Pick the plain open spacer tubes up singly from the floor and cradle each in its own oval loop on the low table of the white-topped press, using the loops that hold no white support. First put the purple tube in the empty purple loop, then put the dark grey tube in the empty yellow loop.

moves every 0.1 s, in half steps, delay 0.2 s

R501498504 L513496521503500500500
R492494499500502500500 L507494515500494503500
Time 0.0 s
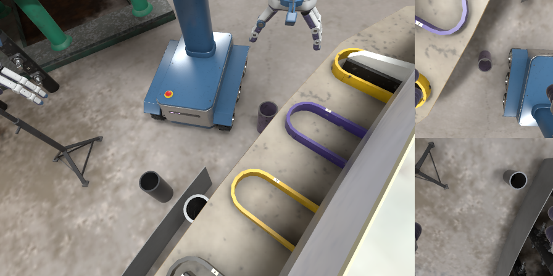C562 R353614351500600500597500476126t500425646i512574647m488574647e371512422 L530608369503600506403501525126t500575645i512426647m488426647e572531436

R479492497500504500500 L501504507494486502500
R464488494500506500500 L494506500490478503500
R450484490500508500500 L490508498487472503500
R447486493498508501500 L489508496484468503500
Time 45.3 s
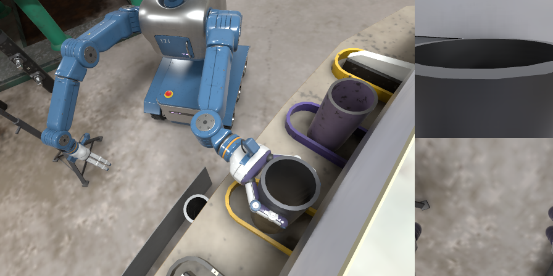C562 R339731346500600500595500468126t500425646i512574647m488574647e363641420 L525619275571499430430498429075t500549645i512456645m488458645e494619399

L503484513504500499500
L503478513
L503472516
L503464519
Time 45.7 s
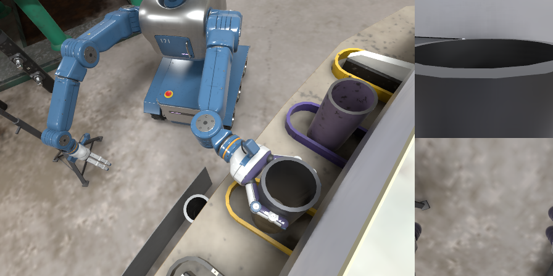C562 R339731346500600501595500468126t500425646i512574647m488574647e363641420 L525619275572500430430500428075t500549645i512456645m488458645e494619399

hold
L500478518503500500500
L500486516
hold
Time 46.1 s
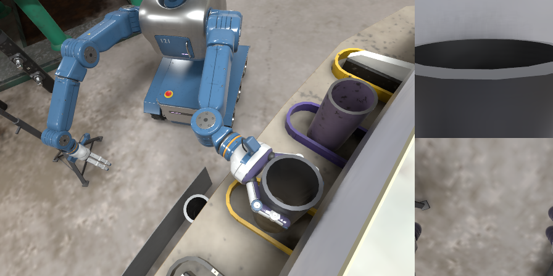C562 R339731346500600501595500468126t500425646i512574647m488574647e363641420 L525616275571499430430501429075t500549645i512456645m488458645e494619399

hold
L501486520503500500500
L501488523506500500500
L504490523507500499500
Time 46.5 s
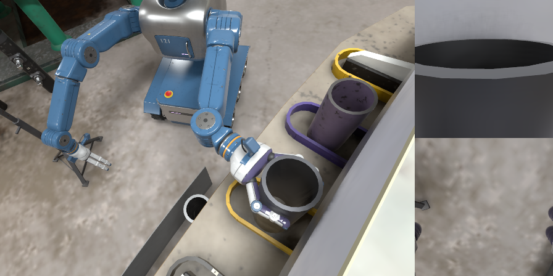C562 R339731346500600501595500468126t500425646i512574647m488574647e363641420 L525616275571498430430501429075t500549645i512456645m488458645e494619399

L504490523507500499500
L504494523509500498500
L504496523
L503498521
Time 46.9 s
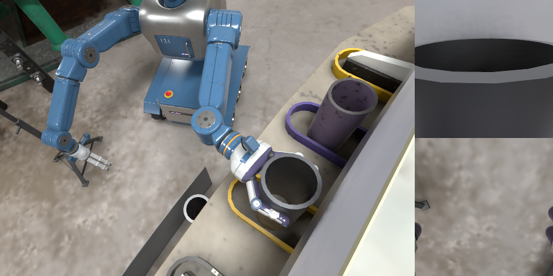C562 R339731346500600501595500468126t500425646i512574647m488574647e363641420 L525617276571499429430504429075t500549645i512456645m488458645e495617401

L501500517
L502498514
L502498514
hold
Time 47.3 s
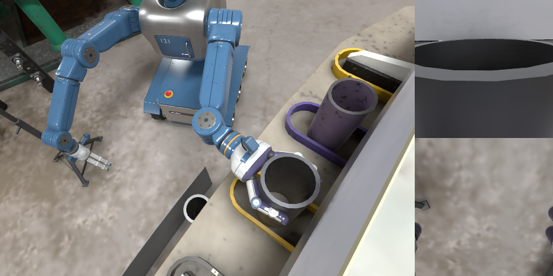C562 R339731346500600501595500468126t500425646i512574647m488574647e363641420 L525619277571499430430505429075t500549645i512456645m488458645e495616402

L502494514
hold
hold
L502500514498500504500t500486500i500510500m500509500
